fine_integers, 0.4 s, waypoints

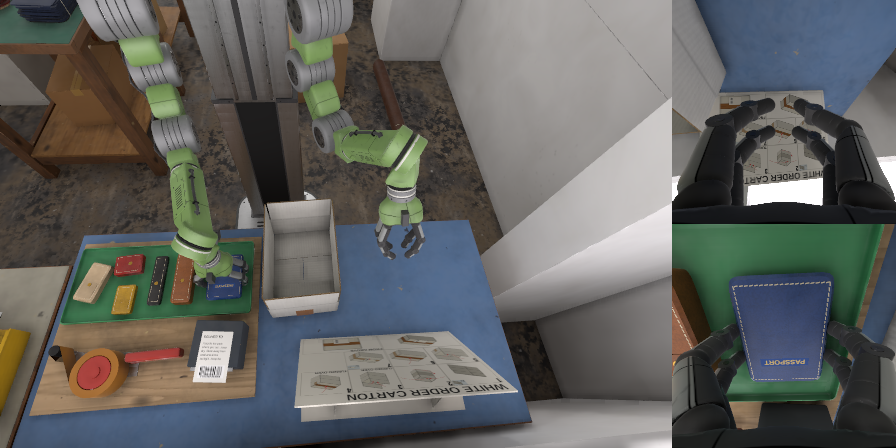R 472 -94 826, 0 0 -100, 1 100 0, 95, tips 18 -56 147, 18 55 146, -18 56 147, -18 -56 147. L 499 371 1033, 44 9 -89, -1 99 10, 20, tips 18 18 147, 18 -18 146, -18 -18 146, -18 18 146. Base. Camera 786 160 1713, -47 8 -88, 8 100 5
47223,-9360,82622,-135,-31414,32,9529,1802,-5615,14718,1842,5514,14650,-1842,5573,14661,-1842,-5560,14682,49908,37108,103273,238,26834,1397,1979,1825,1787,14677,1842,-1792,14623,-1842,-1805,14629,-1842,1797,14644,0,0,0

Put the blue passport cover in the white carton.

47267,-9279,87546,-483,-31412,3,8029,1802,-4757,14790,1842,4108,14731,-1842,4034,14747,-1842,-4014,14762,49922,37113,103269,237,26832,1394,2005,1832,1811,14648,1842,-1824,14633,-1842,-1838,14639,-1842,1798,14650,-2,0,-3
